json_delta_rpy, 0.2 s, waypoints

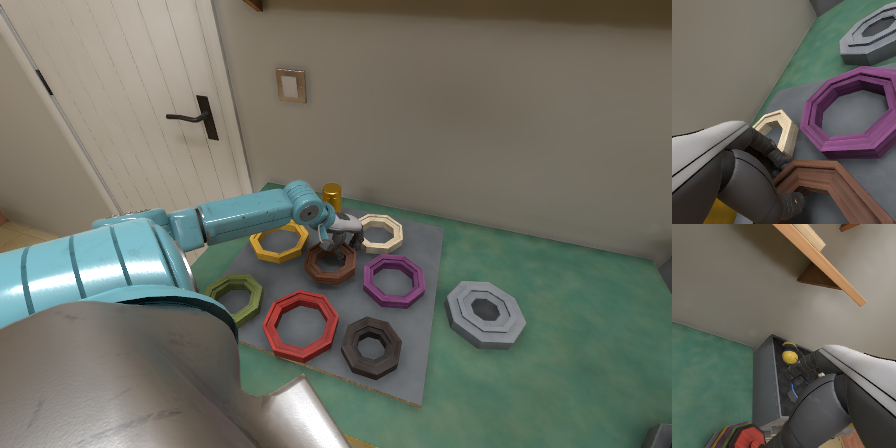R 540 -89 520, 0 0 -100, 100 0 0, 96, tips 15 -12 123, 21 106 124, 4 106 125. L 444 480 56, 1 0 -100, -100 -1 -1, 19, tips 16 -30 124, 21 -64 125, 4 -64 125. Base. Camera 103 68 618, 45 60 -66, 80 -60 0

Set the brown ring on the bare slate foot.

{"right": {"position": {"x": 0.2, "y": -0.3, "z": -0.2}}, "left": {"position": {"x": 23.9, "y": -32.9, "z": 23.8}, "rotation": {"roll": 0.1, "pitch": 0.5, "yaw": -0.4}, "grip": 0.05, "thumb": {"thumb_x": 2.1, "thumb_y": -21.4, "thumb_z": -7.3}, "index": {"index_x": -0.6, "index_y": 13.3, "index_z": -4.3}, "middle": {"middle_x": 0.3, "middle_y": 7.2, "middle_z": -2.5}}, "base": {"forward": 0.0, "left": 0.5, "turn_left": 0.0}}
